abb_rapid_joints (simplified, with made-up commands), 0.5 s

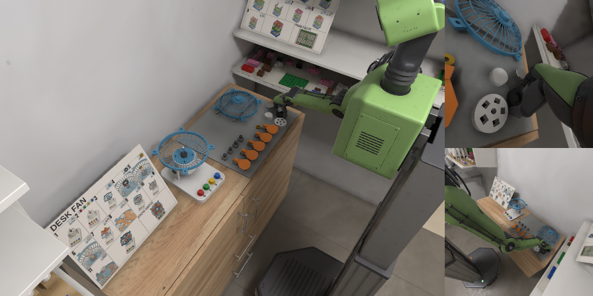R joints 19 26 43 -33 22, 506 -488 823, -10 -18 -98, 88 -47 0, 29, tips 15 16 124, 15 76 125, 6 43 74, -10 41 66. Torso joints 890. Base. Camera 12 785 2041, 37 -56 -74, -83 -56 1
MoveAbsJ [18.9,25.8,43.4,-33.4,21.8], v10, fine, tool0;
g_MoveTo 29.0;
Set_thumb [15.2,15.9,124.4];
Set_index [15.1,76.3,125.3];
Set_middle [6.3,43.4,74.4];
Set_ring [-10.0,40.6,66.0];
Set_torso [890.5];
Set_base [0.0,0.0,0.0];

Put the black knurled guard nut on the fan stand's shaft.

MoveAbsJ [16.8,26.5,49.7,-38.2,23.6], v60, fine, tool0;
g_MoveTo 12.3;
Set_thumb [15.4,32.0,121.4];
Set_index [16.4,60.3,122.3];
Set_middle [6.3,43.4,69.0];
Set_ring [-10.0,40.7,60.8];
